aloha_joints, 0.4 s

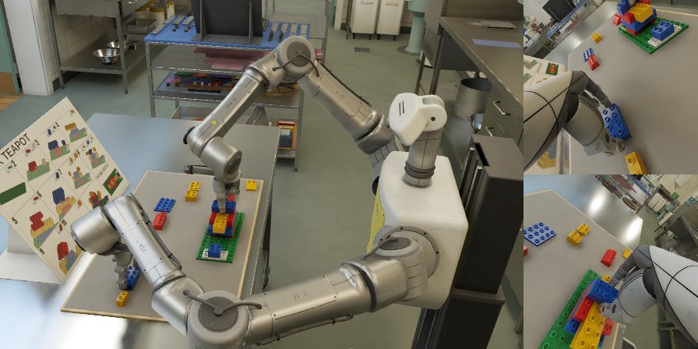R joints 130 32 -121 93 -62 89 -31, 531 -73 936, 0 1 -100, 7 -100 -1, 15, tips 15 28 133, 17 70 134, 7 48 68, -11 46 60. L joints 74 54 -54 84 111 -75 -44, 698 187 878, 0 0 -100, -6 100 0, 39, tips 12 -13 134, 17 -87 136, 7 -48 68, -11 -46 60. Torso joints 547. Base. Camera 242 1046 1702, 14 -85 -50, -98 -18 3
[1.285, 0.941, -0.940, 1.464, 1.944, -1.310, -0.761, 0.37, 0.012, -0.013, 0.134, 0.017, -0.087, 0.136, 0.007, -0.048, 0.068, -0.011, -0.046, 0.060, 2.273, 0.560, -2.110, 1.619, -1.081, 1.561, -0.534, 0.14, 0.015, 0.028, 0.133, 0.017, 0.070, 0.134, 0.007, 0.048, 0.068, -0.011, 0.046, 0.060, 0.547, 0.000, 0.000, 0.000]

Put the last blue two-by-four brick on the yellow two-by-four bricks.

[1.285, 0.944, -0.940, 1.468, 1.944, -1.309, -0.758, 0.23, 0.012, -0.031, 0.132, 0.017, -0.069, 0.133, 0.007, -0.048, 0.068, -0.011, -0.046, 0.060, 2.277, 0.564, -2.107, 1.627, -1.082, 1.562, -0.527, 0.16, 0.015, 0.027, 0.133, 0.017, 0.072, 0.135, 0.007, 0.048, 0.068, -0.011, 0.047, 0.061, 0.547, 0.000, 0.000, 0.000]
